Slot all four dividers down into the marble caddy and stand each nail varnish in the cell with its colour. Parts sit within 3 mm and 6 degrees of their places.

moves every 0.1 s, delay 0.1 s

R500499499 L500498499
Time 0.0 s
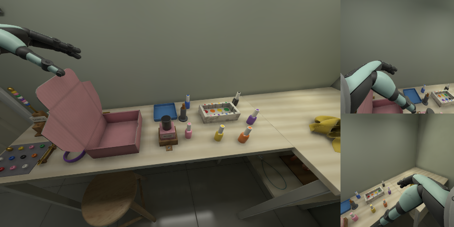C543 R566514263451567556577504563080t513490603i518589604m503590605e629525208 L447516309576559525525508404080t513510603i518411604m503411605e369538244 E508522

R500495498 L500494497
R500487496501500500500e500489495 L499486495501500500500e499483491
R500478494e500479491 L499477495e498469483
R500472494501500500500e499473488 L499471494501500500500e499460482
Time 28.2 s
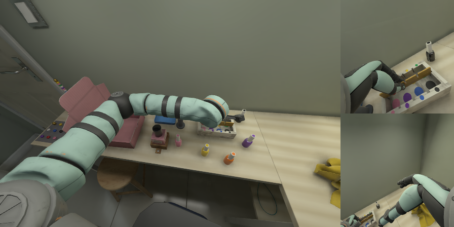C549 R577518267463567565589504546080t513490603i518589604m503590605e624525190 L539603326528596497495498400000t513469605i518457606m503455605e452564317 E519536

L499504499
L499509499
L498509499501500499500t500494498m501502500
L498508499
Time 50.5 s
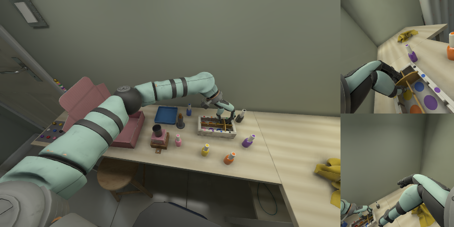C549 R577518267463567565589504546080t513490603i518589604m503590605e625525190 L552606328504597476401506512015t513475605i518448605m503445605e459559317 E519536

Lm500502500
L499497499
L500490499501500500500
L500482498
L499475497501499500500
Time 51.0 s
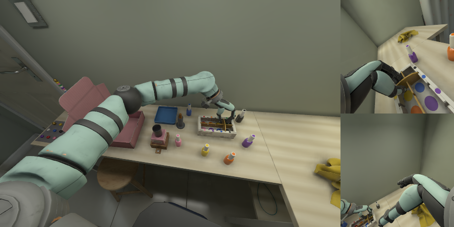C549 R577518266463567565589504546080t513490603i518589604m503590605e624525190 L552604327503597477401506512014t513475605i518448605m503447605e459556317 E519536

L496472496500497499500
L487472490501493498500
L477474484503489497500e462475506
L471476481503486495500e456471503
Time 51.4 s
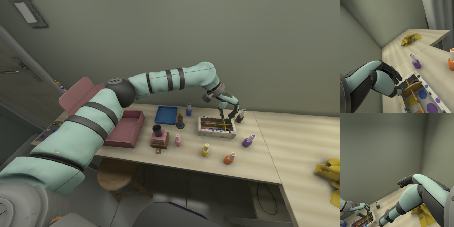C549 R577518266463567565588504546080t513490603i518589604m503590605e624525190 L549593324507598480400508504014t513475605i518448605m503447605e449547319 E519536

L469478481503484495500
L469478484504484496500
L470478488504484496500
L470478492504484496500
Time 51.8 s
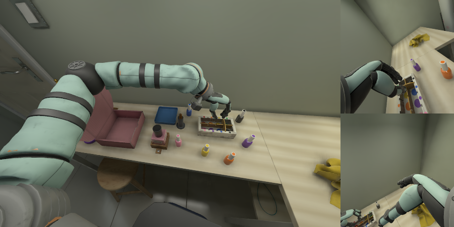C549 R577518267463567565588504546080t513490603i518589604m503590605e625525191 L536583318518598489403516481014t513475605i518448605m503447605e431534317 E519536

L470478495504484496500
L471478500504484496500
L472478504505484497500
L472478508505483498500
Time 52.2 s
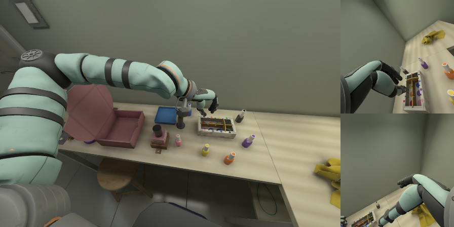C549 R577518267463567565588504546080t513490603i518589604m503590605e625525190 L524574318525597502412524459014t513475605i518448605m503447605e417527312 E519536

L473478512505483498500
L475479515506485498500
L477481517506486499500
L480484516504488500500
